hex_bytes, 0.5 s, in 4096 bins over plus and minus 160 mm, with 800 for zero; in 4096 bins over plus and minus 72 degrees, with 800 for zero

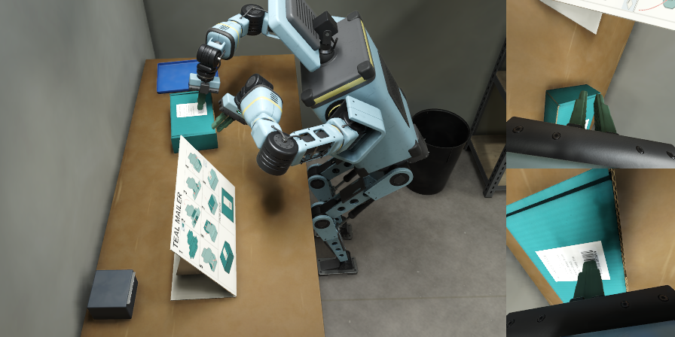R -247 1232 1466, -25 95 -21, 96 27 8, 0. L -164 1149 1257, -70 71 -8, -70 -71 -10, 13. Base. Camera 1323, -3 74 68, 100 4 0

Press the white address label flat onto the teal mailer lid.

8897754A380D81D7F6A2E80380B7FB80280080073F800800800
